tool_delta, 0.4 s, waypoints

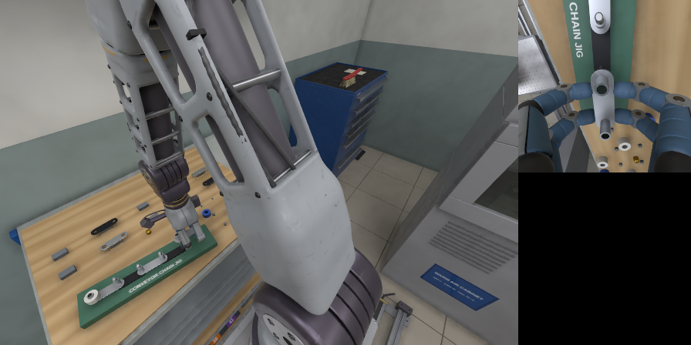R -202 534 347, 0 100 0, -60 0 80, 19, tips 18 -19 130, 18 16 130, -18 17 130, -18 -18 130. Base. Camera 604, 0 65 76, 100 0 0

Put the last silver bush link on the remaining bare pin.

R500498504500500502485t500504498i500492496m500491496r500510495
